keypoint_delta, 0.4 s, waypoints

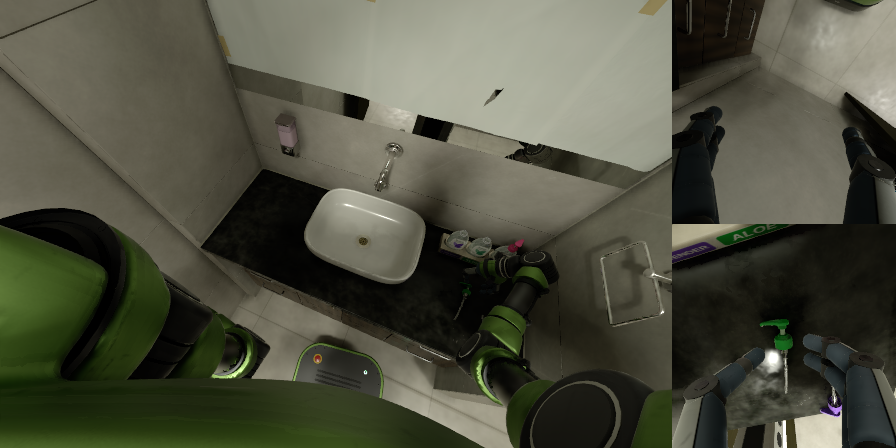R 508 877 283, -1 100 -6, 85 -2 -53, 42, tips 0 -30 145, 12 29 146, -12 29 147. L -551 833 172, -17 98 11, -5 10 -99, 126, tips 0 75 145, 12 -74 147, -12 -74 146. Base. Camera 955, 0 85 52, 100 0 0

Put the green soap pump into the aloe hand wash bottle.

R494516493496499501495501499t500500500i500500500m500501500 L500500500500500500500500500i500500500m500499500 B500500500
